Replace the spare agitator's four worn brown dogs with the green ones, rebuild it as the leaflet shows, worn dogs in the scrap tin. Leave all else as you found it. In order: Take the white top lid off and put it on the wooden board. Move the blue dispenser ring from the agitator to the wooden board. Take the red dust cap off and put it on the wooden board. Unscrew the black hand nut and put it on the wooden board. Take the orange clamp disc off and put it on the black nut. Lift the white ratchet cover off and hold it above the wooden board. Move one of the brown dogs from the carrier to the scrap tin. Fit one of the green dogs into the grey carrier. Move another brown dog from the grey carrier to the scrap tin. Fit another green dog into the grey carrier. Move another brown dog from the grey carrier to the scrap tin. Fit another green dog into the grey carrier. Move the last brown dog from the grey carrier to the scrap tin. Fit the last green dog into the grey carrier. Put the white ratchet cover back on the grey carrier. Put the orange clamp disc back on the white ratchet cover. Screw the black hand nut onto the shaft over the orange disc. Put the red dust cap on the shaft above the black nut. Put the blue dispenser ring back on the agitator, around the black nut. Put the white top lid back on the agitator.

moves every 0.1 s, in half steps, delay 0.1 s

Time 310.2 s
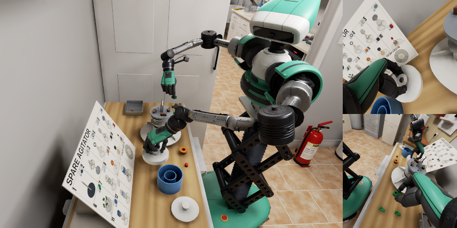C533 R509648518521598498492500400000t515537625i516557626m507544565r490542558l478541552e557592599 L494670429500600499600500509030t515477625i523432626m506432625r490457556l478458551e580592378

R469438422
R460458419500502500500
R456478421500504500500
R453494421e459496426
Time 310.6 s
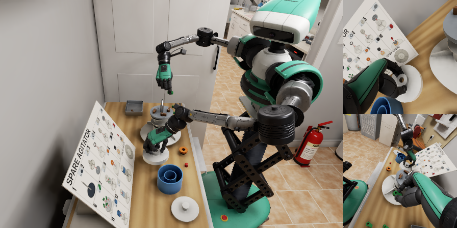C533 R502637502521598498490500400000t515537625i516557626m507544565r490542558l478541552e548589586 L494670429500600499600500509030t515477625i523432626m506432625r490457556l478458551e580592378

R455504422499504501500e462494421
R462514435e471500432
R471520451500504503500e481508450 L500496500501500501500
R485534475
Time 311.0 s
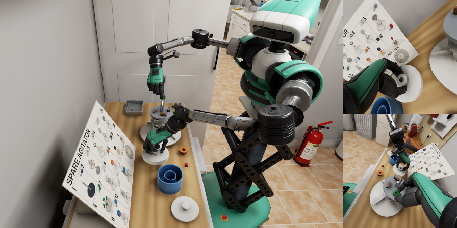C533 R494638488521598497488500401000t515537625i516557626m507544565r490542558l478541552e541589571 L494669429500600499600500509030t515477625i523432626m506432625r490457556l478458551e580592378

R491528489499504501500
R499520499
hold
R501500501
